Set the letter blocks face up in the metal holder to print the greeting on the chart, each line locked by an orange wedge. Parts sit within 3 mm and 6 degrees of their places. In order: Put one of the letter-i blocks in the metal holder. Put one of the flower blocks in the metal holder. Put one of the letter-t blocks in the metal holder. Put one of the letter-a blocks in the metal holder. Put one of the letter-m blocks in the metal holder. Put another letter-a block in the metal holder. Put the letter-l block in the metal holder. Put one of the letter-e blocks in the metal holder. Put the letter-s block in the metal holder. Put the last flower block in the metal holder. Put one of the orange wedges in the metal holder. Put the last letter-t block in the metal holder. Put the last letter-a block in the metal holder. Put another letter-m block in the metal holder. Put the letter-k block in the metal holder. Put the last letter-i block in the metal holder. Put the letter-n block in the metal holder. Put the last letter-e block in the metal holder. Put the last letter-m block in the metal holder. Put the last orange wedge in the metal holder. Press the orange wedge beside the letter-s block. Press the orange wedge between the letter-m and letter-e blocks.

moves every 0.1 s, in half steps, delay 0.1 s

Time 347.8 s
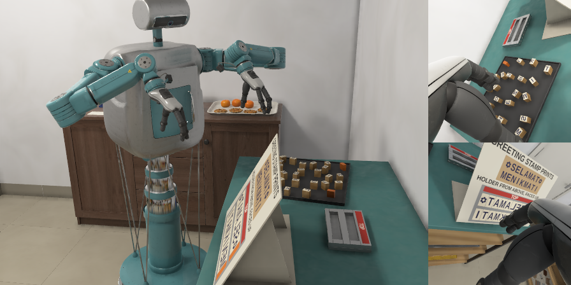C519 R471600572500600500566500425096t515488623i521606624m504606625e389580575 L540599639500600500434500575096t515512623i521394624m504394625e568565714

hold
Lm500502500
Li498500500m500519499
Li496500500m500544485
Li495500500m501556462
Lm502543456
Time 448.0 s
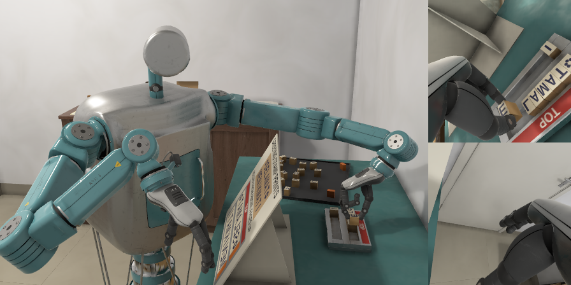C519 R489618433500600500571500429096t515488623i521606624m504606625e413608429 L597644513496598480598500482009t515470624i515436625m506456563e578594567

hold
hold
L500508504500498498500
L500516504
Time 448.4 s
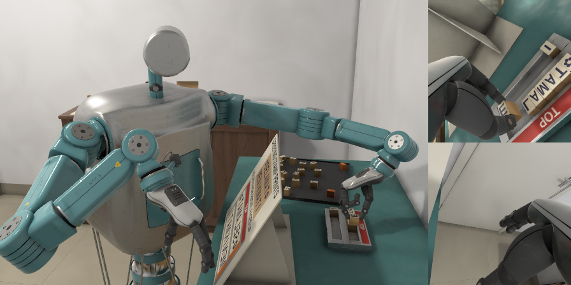C519 R489618433500600500571500429096t515488623i521606624m504606625e413608429 L597644513496598480598500481009t515470624i515436625m506456563e578594567

L500520502
L500522500502500498500
L500524502
L500522502500500500500
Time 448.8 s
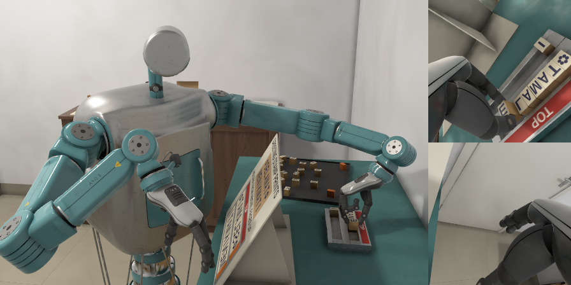C519 R489618433500600500571500429096t515488623i521606624m504606625e413608429 L597649514497598481598499482009t515470624i515436625m506456563e578596568

L500518502
L502514502t501489497i502511497m500499500
L502508502t500496499i500504499
L500502502t500501500i500499500m500501500
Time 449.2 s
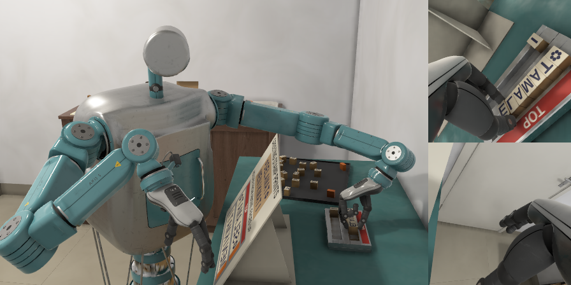C519 R489618433500600500571500429096t515488623i521606624m504606625e413608429 L597652514497598480598499482009t515470624i515436625m506455563e578598568

Lt500502500i500499500m500501500
Lt500502500i500499500
Lt500502500i500498500
Lt500502500i500498500
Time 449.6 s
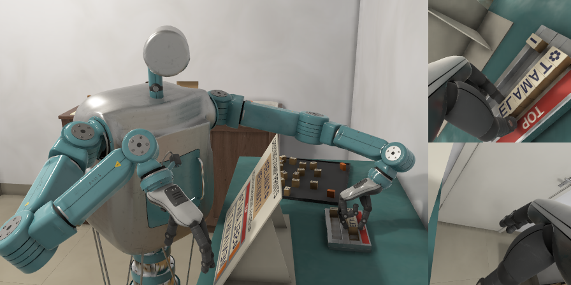C519 R489618433500600500571500429096t515488623i521606624m504606625e413608429 L597653514497598480598499482012t515472624i515434625m506456563e578598568

L500498500
L500490500t500502500i500498500m500500505
L500482500t500502500m500500506
L497472508m500499507
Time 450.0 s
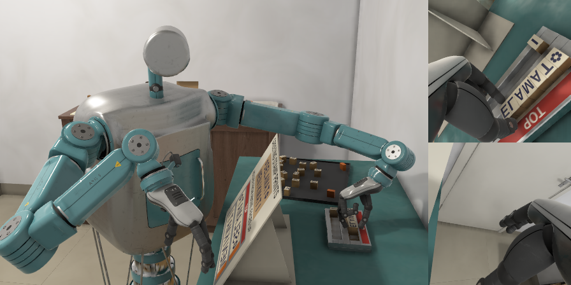C519 R489618433500600500571500429096t515488623i521606624m504606625e413608429 L597652514497598480598499482015t514474624i515432625m506456564e578598568

L494466518502500500500i500499500m500502504
L491472535504498500500t501501501m500501504
L485484551506498499500m500501503
L482494569506498499500e511494577
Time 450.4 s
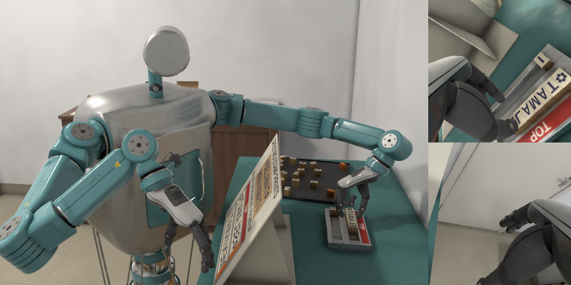C519 R489618433500600500571500429096t515488623i521606624m504606625e413608429 L596645520498598482598499483017t515476624i515430625m506458572e579596574

L479498580508498501500m500499502e504492589
L473500598510496501500e497494600
L468500614512496499500e488492611
L465500621512496499500e480488611
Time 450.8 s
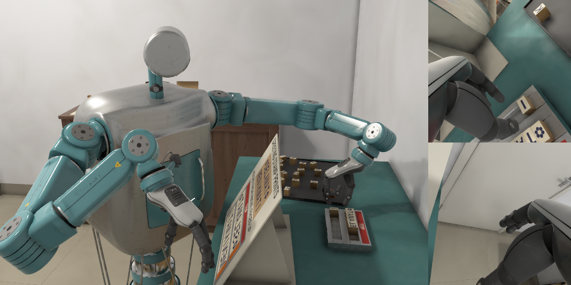C519 R489618433500600500571500429096t515488623i521606624m504606625e413609429 L591645539500599488599499485018t515476625i515430625m506457574e580595593

L465500623512496501500e470484610
L467500624514496501500
L467500624514496501500
L467502624514496501500
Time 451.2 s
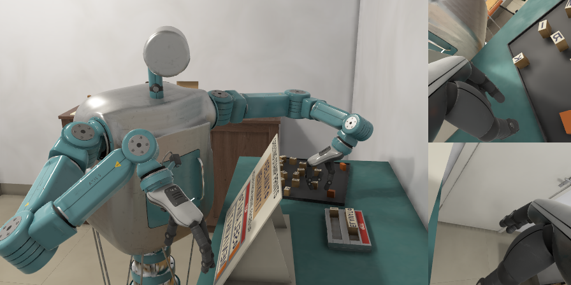C519 R489618433500600500571500429096t515488623i521606624m504606625e413609429 L583645565501600497599499488018t515476625i515430625m506457574e574591617

L467502624514496501500
L467500624514496499500
L465500623514496499500
L465500623512496501500
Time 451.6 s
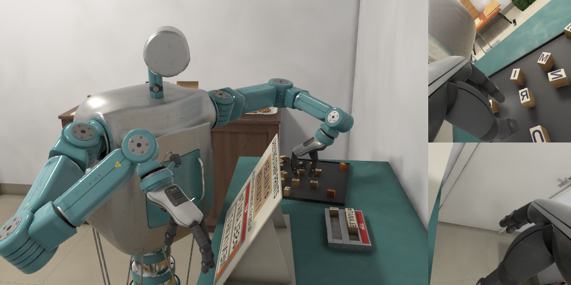C519 R489618433500600500571500429096t515488623i521606624m504606625e413609429 L576645592502600507600499491018t515476625i515430625m506457574e562585636

L467500622512496501500e426468560
L470500616514496499500e429476550
L471500604512496499500e437464537
L476502586510496501500e454462522
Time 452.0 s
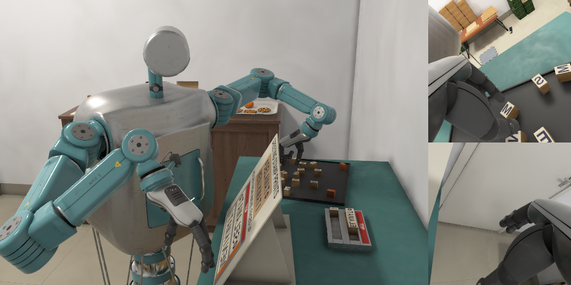C519 R489618433500600500571500429096t515488623i521606624m504606625e413608429 L569645618502599515600499494018t515476625i515430625m506457574e547578649

L482504565508498501500e467468513
L488510545506498501500
L494516528
L497512514502500500500
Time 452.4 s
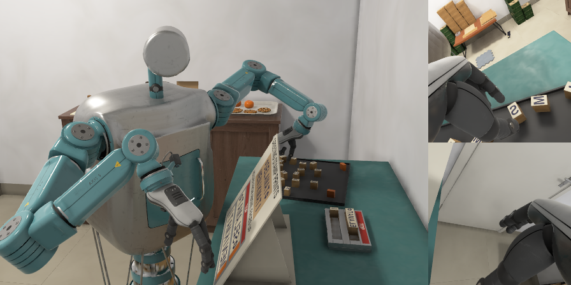C519 R489618433500600500571500429096t515488623i521606624m504606625e413609429 L565646631501598520600500496018t515476625i515430625m506457574e539572653

L500504504
hold
hold
L494506499
L488512499
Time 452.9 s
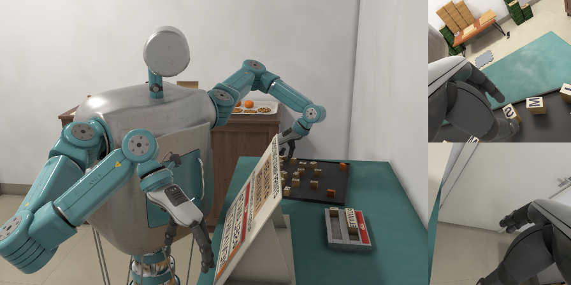C519 R489618433500600500571500429096t515488623i521606624m504606625e413608429 L565648632501598521600500496018t515476625i515430625m506457574e538571653

L488518499
L494520499
L498520500500502500500
L500516500t500496500i500502500
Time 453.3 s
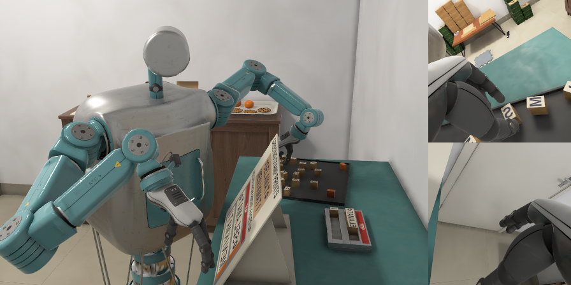C519 R489618433500600500571500429096t515488623i521606624m504606625e413608429 L563651632501598521600500496018t515476625i515430625m506457574e538572653

L500510500500500500500t500494500i500504500
Lt500494500i500504500
Lt500495500i500505500
Lt500495500i500505500
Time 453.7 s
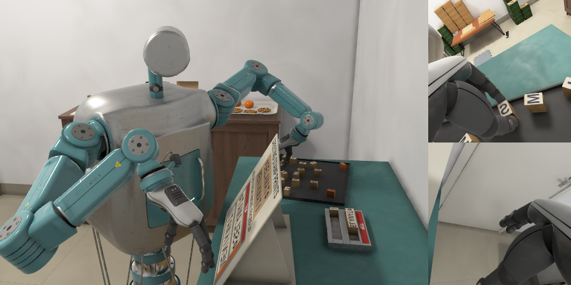C519 R489618433500600500571500429096t515488623i521606624m504606625e413608429 L563653632501598521600500495011t515471625i515433625m506457574e539572652

Lt500497499i500502499
Lt500491497i501508498m500500498
Lt501485495i502513496m500500497
Lt501484495i502515496
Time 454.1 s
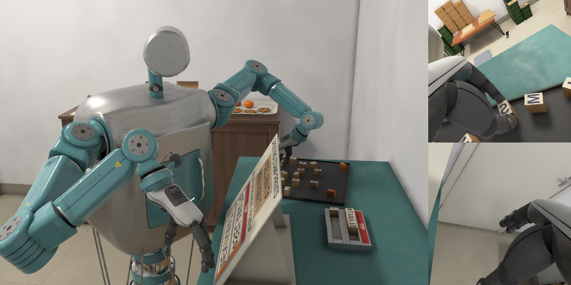C519 R489618433500600500571500429096t515488623i521606624m504606625e413608429 L563653632501598521600500495009t515469624i515434625m507457573e539572652

Li502516495m500500497
Lm500500497
Lm500500497
Lm500500497
hold
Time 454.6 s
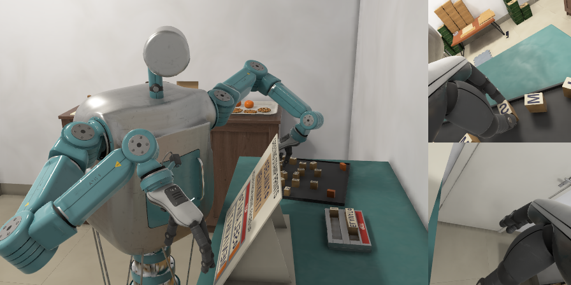C519 R489618433500600500571500429096t515488623i521606624m504606625e413608429 L563653632501598521600500495008t515468624i515435625m507457568e539572652

L500492500m500500497
L500482500
L500464500m500500497
L500450498500498500500
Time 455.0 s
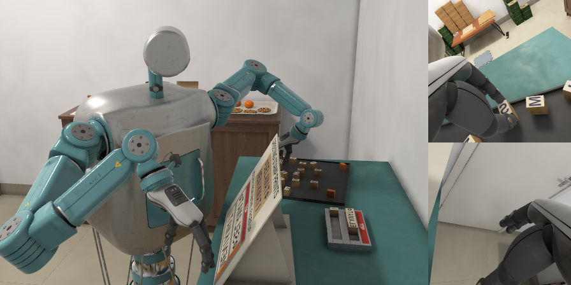C519 R489618433500600500571500429096t515488623i521606624m504606625e413608429 L563650632501598521600500495008t515468624i515435625m507456565e539571653

L503450484500490498500
L509460471500478496500m500499499e502488496
L512474459500470496500e511490493
L515486449501464494500e515500493
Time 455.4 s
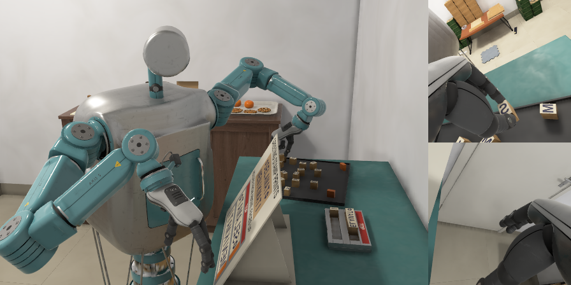C519 R489618433500600500571500429096t515488623i521606624m504606625e413608429 L564641627501598521600498506008t515468624i515435625m507456563e537569653

L518490433503454490500e521512492
L523490418503442488500
L526488406505434488500
L527488400505432488500
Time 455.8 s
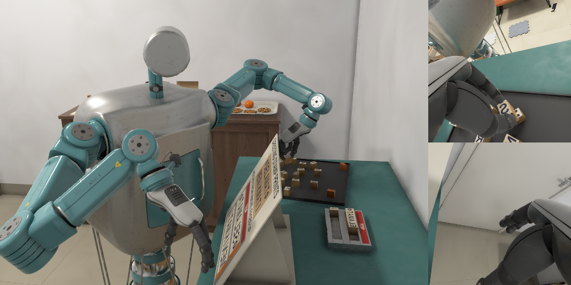C519 R489618433500600500571500429096t515488623i521606624m504606625e414608429 L569638612500597524590490542008t515468624i515435625m507456563e541570651

L527490398507430489500
L529490398509428489500
L529490396509428493500
L531492396507428495500
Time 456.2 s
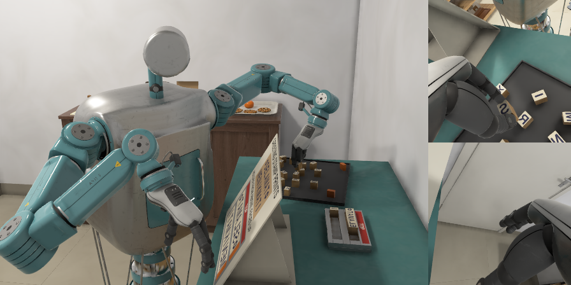C519 R489618433500600500571500429096t515488623i521606624m504606625e414608429 L574636591493596529557480580008t515468624i515435625m507456563e548574648

L531494398505428494500
L531496398504426496500
L531500398500426498500
L531504400496426498500
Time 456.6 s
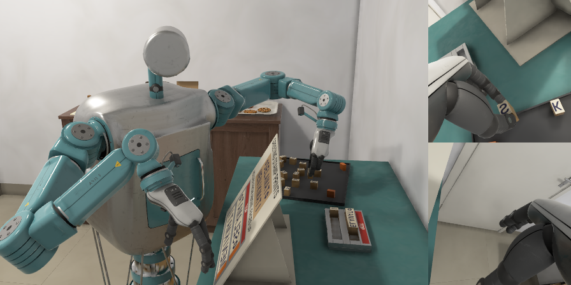C519 R489618433500600500571500429096t515488623i521606624m504606625e414608429 L580634569480594526508475596008t515468624i515435625m507456563e557579641

L531508402492428497500
L529510402488428495500
L529514404489428493500
L527514404489428491500
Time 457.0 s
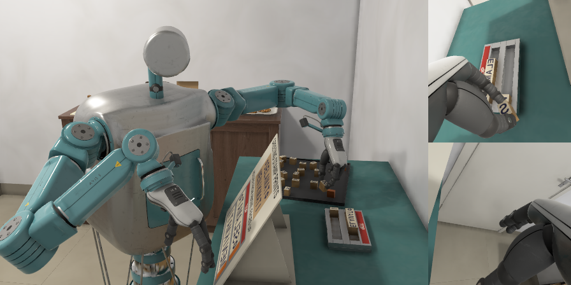C519 R489618433500600500571500429096t515488623i521606624m504606625e414608429 L586636547472596508457480588008t515468624i515435625m507456563e564585634

L525514402489430487500
L525514402489430485500e539544427
L524514406491432485500e538544411
L524512412493436485500e533548399
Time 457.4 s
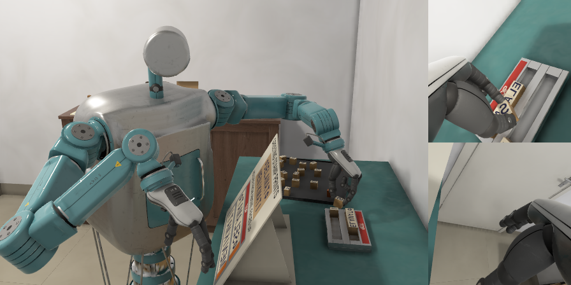C519 R489618433500600500571500429096t515488623i521606624m504606625e414608429 L592639526480597489418490556008t515468624i515435625m507456563e572595621

L518512427495446488500e524542406
L513512445497460490500
L509516463499474492500
L504520476499482494500
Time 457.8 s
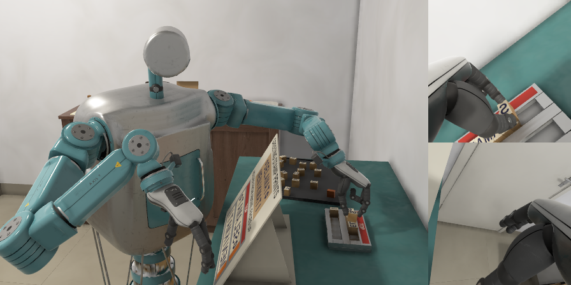C519 R489618433500600500571500429096t515488623i521606624m504606625e414609429 L596642511493598481403497524008t515468624i515435625m507456563e577603602

L501516488
hold
hold
hold
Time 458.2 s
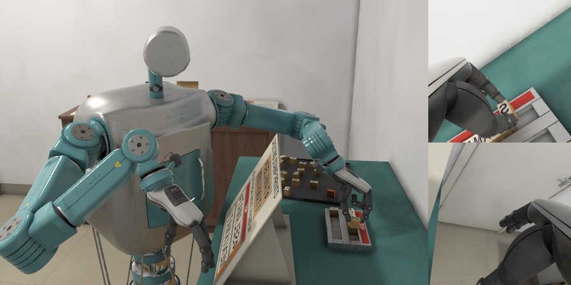C519 R489618433500600500571500429096t515488623i521606624m504606625e414609429 L596644509496598480402500518008t515468624i515435625m507456563e578606597

L500508502
L500516502500498500500
L500520500
L500520500
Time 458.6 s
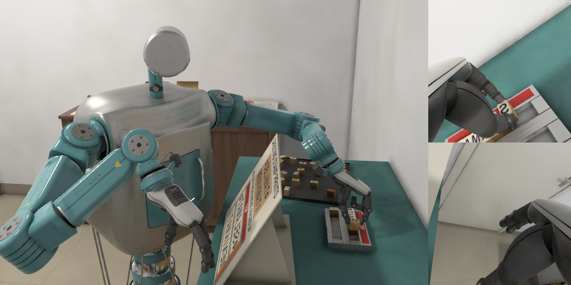C519 R489618433500600500571500429096t515488623i521606624m504606625e414609429 L596646509496598480402499518008t515468624i515435625m507456563e577606597

L500522502
L500522502
L502520502
L502516502t501488497i502511497
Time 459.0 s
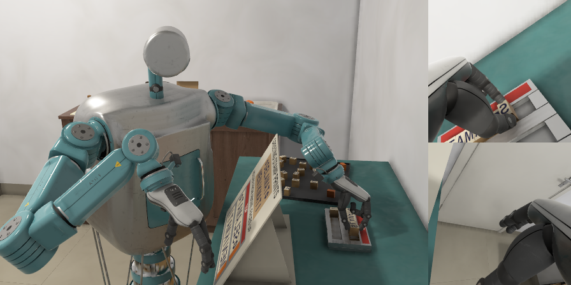C519 R489618433500600500571500429096t515488623i521606624m504606625e414609429 L596651510496598480402500517008t515468624i515435625m507456563e577608597

Lt500496499i500504499
L500500502t500501500i500499500
Lt500501500i500498500
Lt500502500i500498500
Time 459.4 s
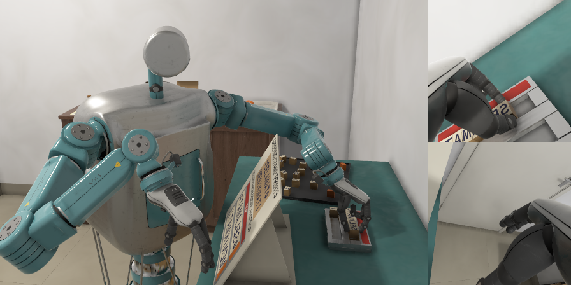C519 R489618433500600500571500429096t515488623i521606624m504606625e413609429 L596652510496598480402500517011t515470625i515434625m507456563e576609598

Lt500502500i500498500
Lt500504500i500497500
Lt500505500m500501502
Li500499500m500501506
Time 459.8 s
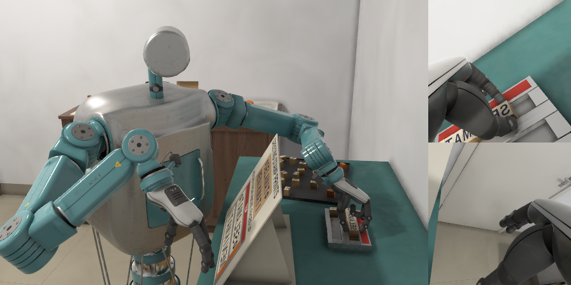C519 R489618433500600500571500429096t515488623i521606624m504606625e414609429 L596652510496598480402500517015t515473625i515431625m507456563e576609598

hold
L500492500m500500506
L500482500m499500506
L499472506500506500500m499500502
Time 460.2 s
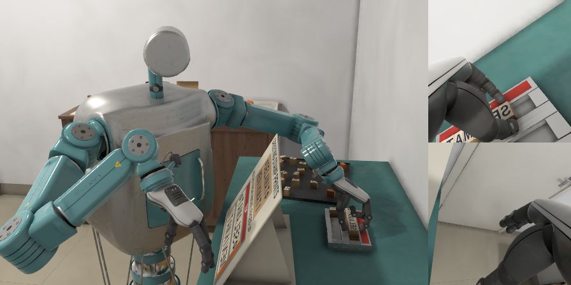C519 R489618433500600500571500429096t515488623i521606624m504606625e414609429 L596651510496598480402500517018t515476625i515430625m507457570e576608598

L499466516500512500500m500500502
L499474530500522502500m500500502
L498486540498530502500
L495494552498538502500
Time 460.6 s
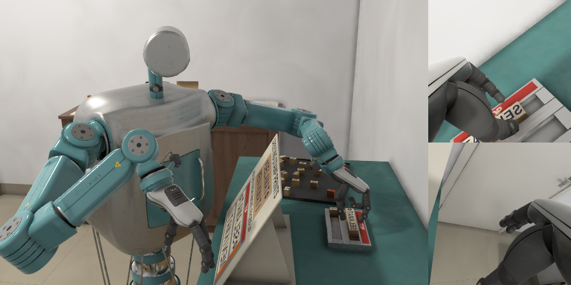C519 R489618433500600500571500429096t515488623i521606624m504606625e414609429 L596645515493598480404499529018t515476625i515430625m506457573e577605603

L495498562498546502500m500499501
L494500572498554502500
L493500578498558504500
L493500578496560504500
